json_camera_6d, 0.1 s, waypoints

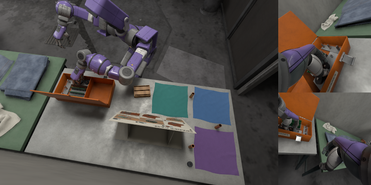R -530 -348 1058, -1 46 89, -64 68 -36, 32, tips 15 23 124, 24 70 125, 7 71 125, -10 41 66. L -423 -83 1046, -1 46 89, 69 -64 34, 22, tips 14 -28 124, 24 -64 125, 7 -66 125, -10 -43 56. Base. Camera 955, 1 -46 -89
{"right": {"position": [-0.530, -0.348, 1.058], "rotation": [0.771, 0.569, -0.287, -0.637, 0.682, -0.359], "gripper": 0.032, "thumb": [0.015, 0.023, 0.124], "index": [0.024, 0.070, 0.125], "middle": [0.007, 0.071, 0.125], "ring": [-0.010, 0.041, 0.066]}, "left": {"position": [-0.423, -0.083, 1.046], "rotation": [-0.728, -0.612, 0.309, 0.685, -0.644, 0.340], "gripper": 0.022, "thumb": [0.014, -0.028, 0.124], "index": [0.024, -0.064, 0.125], "middle": [0.007, -0.066, 0.125], "ring": [-0.010, -0.043, 0.056]}, "base": [0.000, 0.000, 0.000]}

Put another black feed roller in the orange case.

{"right": {"position": [-0.529, -0.347, 1.057], "rotation": [0.771, 0.569, -0.287, -0.637, 0.683, -0.358], "gripper": 0.032, "thumb": [0.015, 0.024, 0.124], "index": [0.024, 0.069, 0.125], "middle": [0.007, 0.070, 0.125], "ring": [-0.010, 0.041, 0.065]}, "left": {"position": [-0.422, -0.081, 1.049], "rotation": [-0.734, -0.604, 0.311, 0.679, -0.649, 0.342], "gripper": 0.008, "thumb": [0.016, -0.044, 0.120], "index": [0.023, -0.057, 0.123], "middle": [0.006, -0.059, 0.123], "ring": [-0.010, -0.043, 0.056]}, "base": [0.000, 0.000, 0.000]}
